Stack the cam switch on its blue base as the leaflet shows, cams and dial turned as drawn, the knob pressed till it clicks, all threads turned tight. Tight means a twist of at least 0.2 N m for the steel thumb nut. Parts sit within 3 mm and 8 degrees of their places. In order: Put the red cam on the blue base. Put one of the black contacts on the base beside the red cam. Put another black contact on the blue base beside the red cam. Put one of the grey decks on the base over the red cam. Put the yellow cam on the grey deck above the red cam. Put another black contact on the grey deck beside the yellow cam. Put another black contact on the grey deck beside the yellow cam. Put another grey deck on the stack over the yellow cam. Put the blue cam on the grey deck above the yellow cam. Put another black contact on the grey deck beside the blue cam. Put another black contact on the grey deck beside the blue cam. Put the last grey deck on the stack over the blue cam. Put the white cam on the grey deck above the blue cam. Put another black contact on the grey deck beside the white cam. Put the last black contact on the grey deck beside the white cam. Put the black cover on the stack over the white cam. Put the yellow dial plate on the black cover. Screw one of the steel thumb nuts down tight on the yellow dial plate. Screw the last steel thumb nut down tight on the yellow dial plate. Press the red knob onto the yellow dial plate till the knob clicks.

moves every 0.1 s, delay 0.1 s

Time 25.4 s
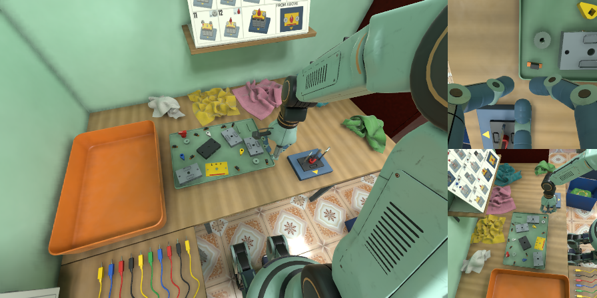C556 R542635336496600496520505598019t500481646i515509645m485509645e549513273

R447524498500476503500m498501501
R454521499500479503500
R466517499500484503500
R477512499501490502500
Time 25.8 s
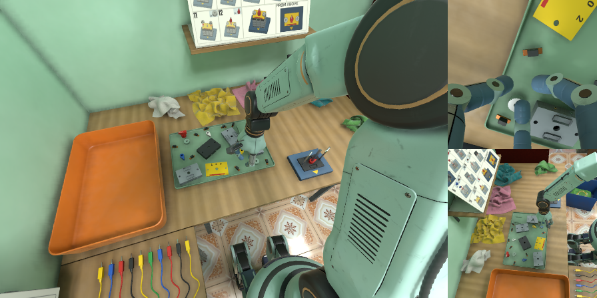C556 R521644335495600494486505599023t500481647i517510647m483510646e542518282

R489506499500495502500
R496502500500498501500
hold
hold
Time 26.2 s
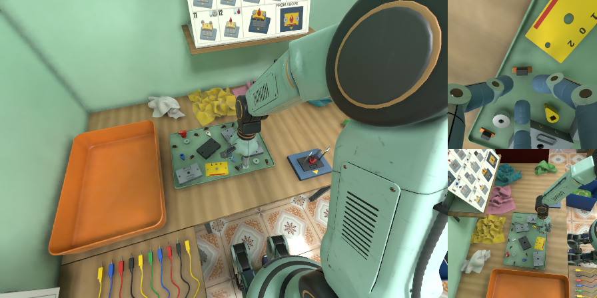C556 R516646335494600494479504598023t500481647i517510647m483510647e540520284

R500508500
R500516500500499501500
R500518500
R500515500
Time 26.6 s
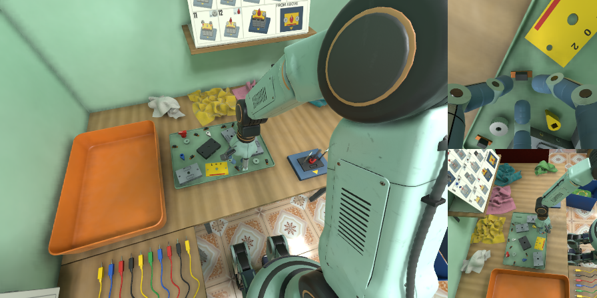C556 R516651335493600494478504597023t500481647i517510647m483510647e539521286

R501508499
hold
R500500500
Rt500505500i495497500m504498500
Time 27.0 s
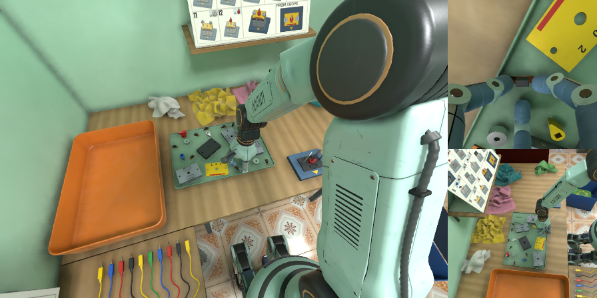C556 R516654335493600494478504597023t500481647i517510647m483510647e538523289

hold
Rt500505500i495497500m504497500
Rt500501500i499499499m504497500
Rm504497500
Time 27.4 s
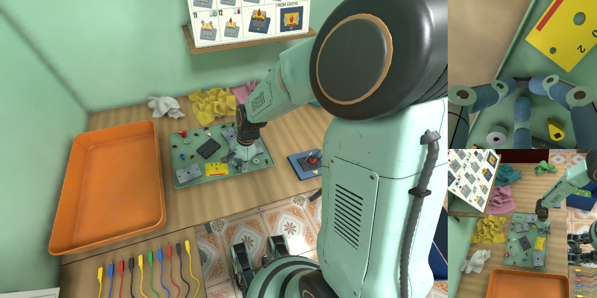C556 R516654335493600494478504597015t500485647i514508648m487507647e538523289

Rm505498500
Rm505498500
Rm505497500
Rm505497500
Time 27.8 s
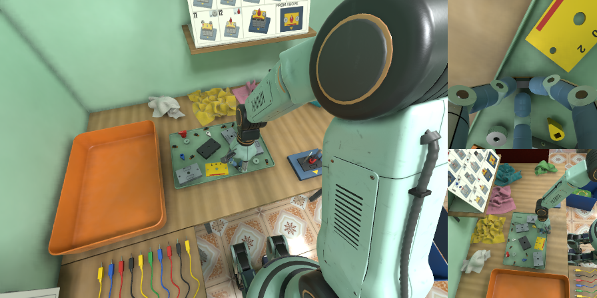C556 R516654335493600494478504597011t500484647i514509647m492505647e538523289

Rt500503499i497498499m502499499
Rm500500498
Rt500504499m500500499
Rt500503499
